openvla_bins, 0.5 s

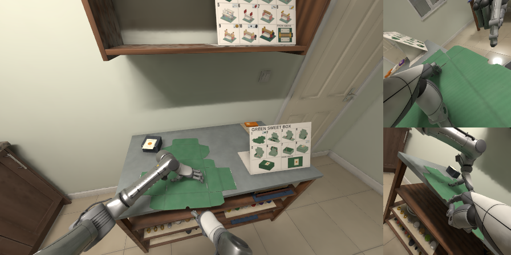R 48 449 573, -9 70 71, -46 -66 60, 0, tips 27 86 101, 31 119 131, 5 43 71, -11 41 63. L -29 332 765, 0 81 58, -100 2 -1, 104, tips 6 37 116, 25 -143 111, 7 -141 114, -12 -143 108. Base. Camera 716, 0 -81 -59

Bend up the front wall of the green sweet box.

128 129 129 128 128 128 0 128 128 128 128 128 128 128 128 128 128 128 128 129 133 131 128 127 128 255 128 129 127 128 128 128 128 128 128 128 128 128 128 128 128
